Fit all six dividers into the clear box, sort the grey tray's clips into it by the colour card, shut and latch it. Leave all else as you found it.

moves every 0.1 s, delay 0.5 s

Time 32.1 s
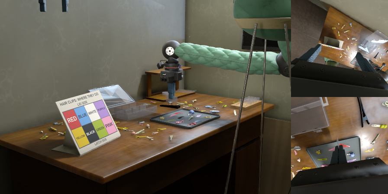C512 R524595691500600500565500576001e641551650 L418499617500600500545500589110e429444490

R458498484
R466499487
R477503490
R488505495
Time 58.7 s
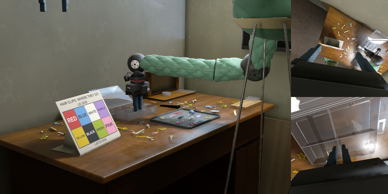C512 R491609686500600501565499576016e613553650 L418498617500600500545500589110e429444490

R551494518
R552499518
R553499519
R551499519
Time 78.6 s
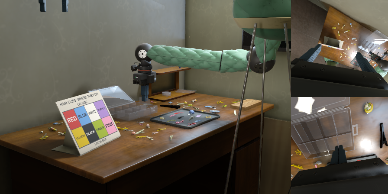C512 R499600696500600501564500577001e622546660 L418499616500600500545500589110e429444489

R500500497
hold
R499499498
R500499499
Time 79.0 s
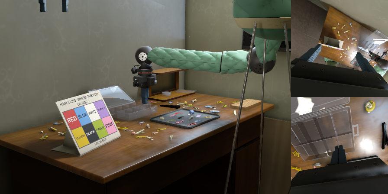C512 R499602696500600500565500576001e622547659 L418498617500600500545500589110e429444490

R501499500
hold
R501499499
hold
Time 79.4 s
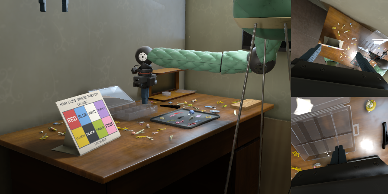C512 R499602695500600501565500576001e621547659 L418498617500600500545500589110e429444490

hold
hold
R500504499
R500509499
R501511498
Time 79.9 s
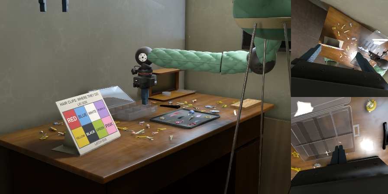C512 R499602695500600500565500576001e622547659 L418498617500600500545500589110e429444490

R501511498
R501508499
R500503499500500500515
R500500499
hold
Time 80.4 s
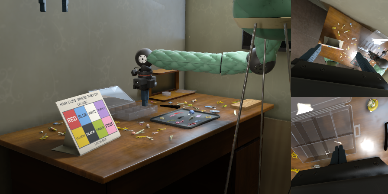C512 R499605695500600500565500576001e621548658 L418499617500600500545500589110e429444490

hold
hold
hold
R501487498
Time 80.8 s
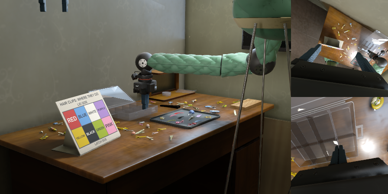C512 R499609695500600500565500576015e621548658 L418498617500600500545500589110e429444490

R502476497
R508466493
R518464486500500500540
R530468478500500500540
R539476470500500500540
R542481467500500500540
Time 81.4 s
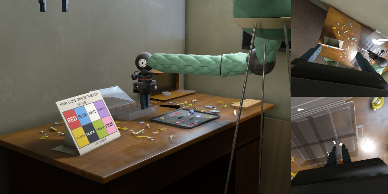C512 R499607695500600500565500576016e621548658 L418499617500600500545500589110e429444490

R543482466500500500540
R542482467499500499535
R541482468
R541483468
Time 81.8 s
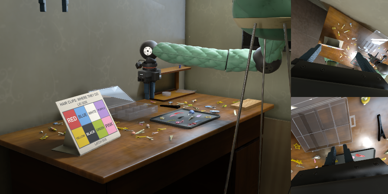C512 R509593688500600501565500576045e635546659 L418499617500600500545500589110e429444489

R539484469500500500500
R532486475
R524489481
R515493488e507501495
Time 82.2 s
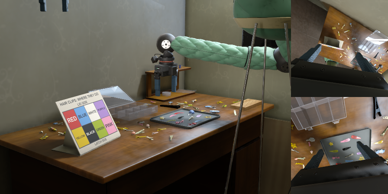C512 R524586676500600501565500576110e649545656 L418498616500600500545500589110e429444490

R508496493
hold
hold
R501499499
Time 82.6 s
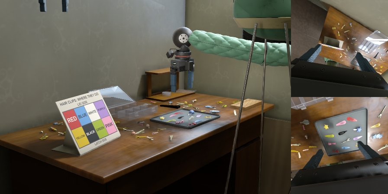C512 R541579663499600501565500576110e667541652 L418498616500600500545500589110e429444490

hold
hold
hold
R502507500500502500500
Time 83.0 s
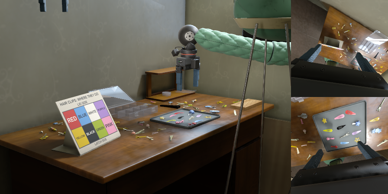C512 R544578661500600500565500576110e669541651 L418499617500600500545500589110e429444490

R504518502500504500500
R507530504500506500500
R509539507500508500500
R509542507500509500500
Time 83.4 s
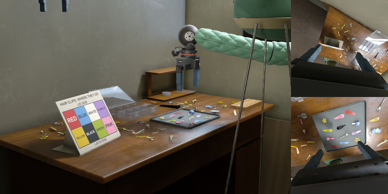C512 R544578661500600500565500576110e669541651 L418498617500600500545500589110e429444490

R509541507501509500460
R507530505501507500460
R505520503501508500460
R502509501500522501460
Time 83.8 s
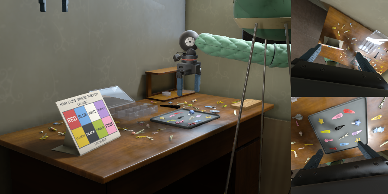C512 R546585662500600500569500573110e671543647 L418499617500600500545500589110e429444490

R501502499500538501460
R501499498500546500460
R500497498501546500477
R500498499501547500500
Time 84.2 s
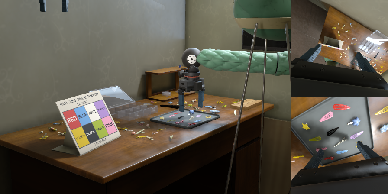C512 R549603666500600500578500563084e673546639 L418498617500600500545500589110e429444490

R500499499500544500500
R500499499500528499500
R501498499501509499500
R501498500
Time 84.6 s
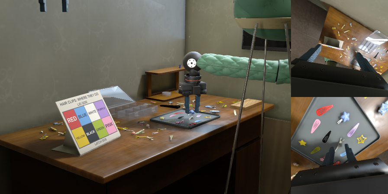C512 R550605666500600500599500512021e667558619 L418498616500600500545500589110e429444490

hold
R500499499500500500500
R500504498500501500500
R500509498
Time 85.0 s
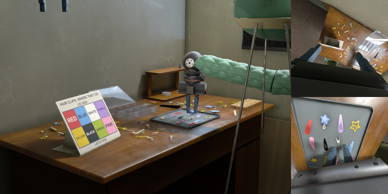C512 R550605666500600500593500462021e660564605 L418499616500600500545500589110e429444490

R500512499500502500500
R500512499
R500508499
R500505499500501500500
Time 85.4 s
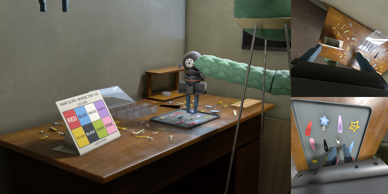C512 R550605666500600500592500462021e659564604 L418498617500600500545500589110e429444490

hold
R500499499
R500499499501500501497
R500499499501500500496
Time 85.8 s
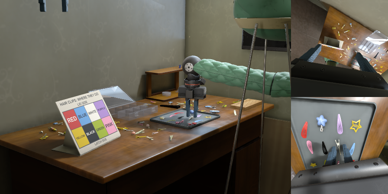C512 R550611666500600500592500460021e659565603 L418499616500600500545500589110e429444490

R501499499500500500500
R501499499500500500497
hold
R500499499500500500497
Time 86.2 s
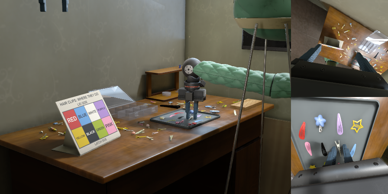C512 R549612666500600500591500459021e659565602 L418498617500600500545500589110e429444490

hold
R500499499500500500497
hold
R501498499500500500497
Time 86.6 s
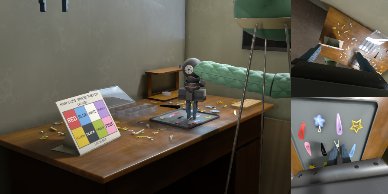C512 R549612666500600500591500459014e659565602 L418498617500600500545500589110e429444490

hold
hold
R500499499501500500508
hold
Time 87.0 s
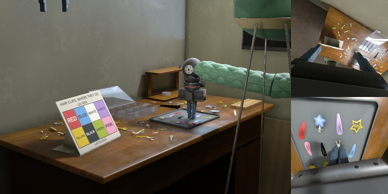C512 R549612666500600500591500459007e659565602 L418498617500600500545500589110e429444490

hold
hold
hold
hold
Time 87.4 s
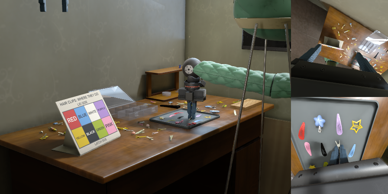C512 R550612666500600500591500459006e659565602 L418499617500600500545500589110e429444490

R501488499
R498476500500499500500
R488470505500495500500e486499523
R475472512500489500500
R463482519500483500500
R455492524500478500500
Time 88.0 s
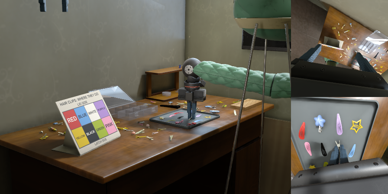C512 R549611666500600501591500459006e659565602 L418499617500600500545500589110e429444490

R450496526500475500500
R450496526500475500500
R451495525500475501500
R452495524500475501500
